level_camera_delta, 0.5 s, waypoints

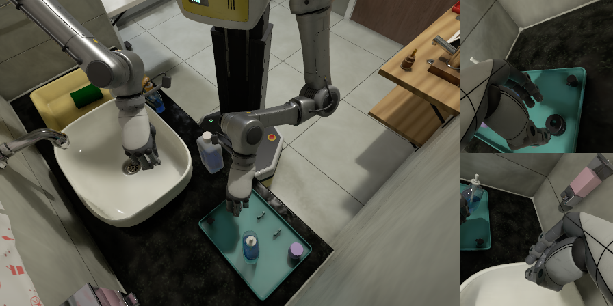R -225 609 363, 0 100 0, 8 0 -100, 3, tips 17 41 134, 26 60 135, 7 60 135, -11 44 72. L -16 780 312, 0 100 0, 15 0 99, 42, tips 14 -22 134, 25 -80 135, 7 -80 136, -11 -43 72. Base. Camera 856, -4 85 52, 100 4 0

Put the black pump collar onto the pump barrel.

Rt500500500m500500500r500500500 L500524501500500499499t500500500i500500500m500500500r500500500 B500500500
